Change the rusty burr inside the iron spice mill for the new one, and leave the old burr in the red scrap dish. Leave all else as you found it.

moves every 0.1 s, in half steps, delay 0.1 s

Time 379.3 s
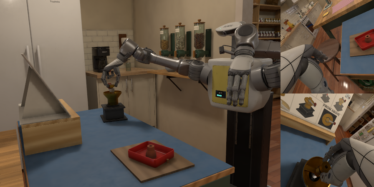C512 R460552584500600501400500498029t515528634i526572635m507572635r489546560e509516670 L580548452500600500550500587104t509510633i525388635m506387635r489387631e674519441

Rt499492500i499509500m500509500r500498506
Rr500498508
Rr500498507
Rt500499500r500499505
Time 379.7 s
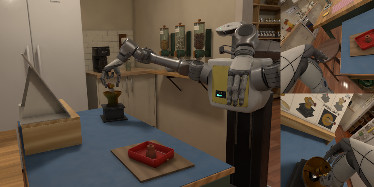C512 R460552584500600501400500498045t514520634i525581635m507581635r489544567e509516670 L580548452500600500550500587104t509510633i525388635m506387635r489387631e674519441

R502498501500494500500
R502500501500462500500
R502500501498428499500r500500501
R503496503498412499500
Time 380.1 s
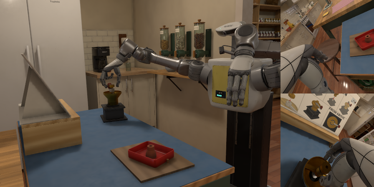C512 R459552584501600501402501480046t513520634i525582635m507582635r489543571e511516673 L580548452500600500550500587104t509510633i525388635m506387635r489387631e674519441

R501494502498414501500
R500496500498444501500
hold
hold
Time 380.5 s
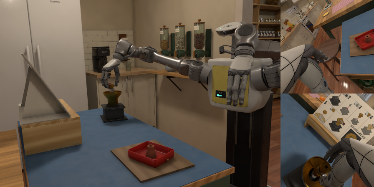C512 R459552584500600501423501436046t513520634i525582635m507582635r489543571e516515680 L580548452500600500550500587104t509510633i525388635m506387635r489387631e674519441

hold
R533498495
R555498492
R527496506
